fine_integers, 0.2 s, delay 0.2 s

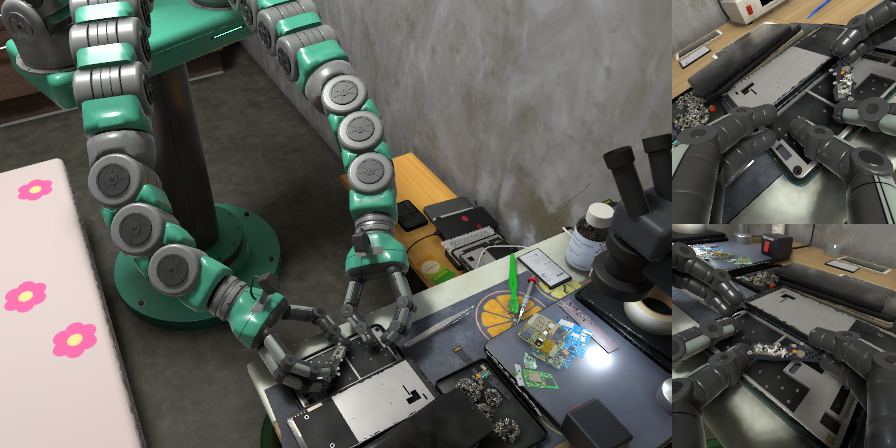R 961 -300 23, 90 33 -29, 39 -91 16, 50, tips 0 -34 145, 12 28 146, -12 37 146. L 984 -226 23, 66 -64 -40, -75 -55 -37, 10, tips 0 13 145, 12 -14 147, -12 -14 147. Camera 1308 -615 702, -53 51 -68, 70 71 -1
96097,-29996,2294,-23599,-6315,-18001,4975,0,-3449,14516,1152,2762,14561,-1152,3709,14638,98394,-22584,2339,20599,-13822,15962,995,0,1335,14489,1151,-1369,14676,-1151,-1370,14676

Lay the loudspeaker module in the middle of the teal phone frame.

96038,-30017,2229,-23611,-6318,-18004,5146,0,-3588,14510,1152,2912,14561,-1152,3845,14639,98382,-22529,1984,20628,-13875,15939,1427,0,1747,14588,1152,-1401,14687,-1151,-1402,14687
